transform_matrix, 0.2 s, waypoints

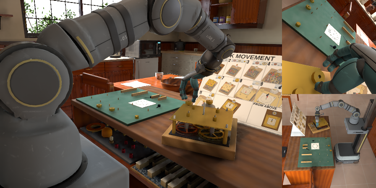R 601 80 113, 0 0 -100, 17 98 -1, 32, tips 12 17 105, 20 61 106, 5 61 106. Base. Camera -28 -344 323, 65 71 -26, 74 -67 1
matrix: -0.985 0.173 -0.004 0.601 0.173 0.985 -0.005 0.080 0.003 -0.005 -1.000 0.113; gripper: 0.032; thumb: 0.012 0.017 0.105; index: 0.020 0.061 0.106; middle: 0.005 0.061 0.106
base: 0.000 0.000 0.000

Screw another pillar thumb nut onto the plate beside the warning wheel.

matrix: -1.000 -0.001 -0.011 0.600 -0.001 1.000 -0.002 0.079 0.011 -0.002 -1.000 0.099; middle: 0.005 0.062 0.106
base: 0.000 0.001 0.001
